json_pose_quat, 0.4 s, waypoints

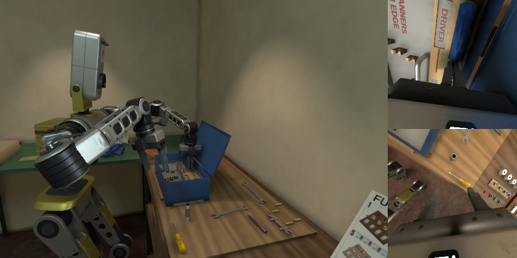R 364 -240 255, 26 0 -97, 83 -50 23, 70. L 500 157 95, 0 0 -100, 97 24 0, 4. Base. Camera 445 -959 549, 6 97 -22, 100 -6 2
{"right": {"position": [0.364, -0.240, 0.255], "rotation": [0.067, 0.859, 0.494, 0.112], "gripper": 0.070}, "left": {"position": [0.500, 0.157, 0.095], "rotation": [0.002, -0.618, -0.786, 0.001], "gripper": 0.004}, "base": [0.000, 0.000, 0.000]}

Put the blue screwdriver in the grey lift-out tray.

{"right": {"position": [0.365, -0.240, 0.254]}, "left": {"position": [0.500, 0.158, 0.085], "rotation": [0.003, -0.619, -0.786, -0.001], "gripper": 0.000}}
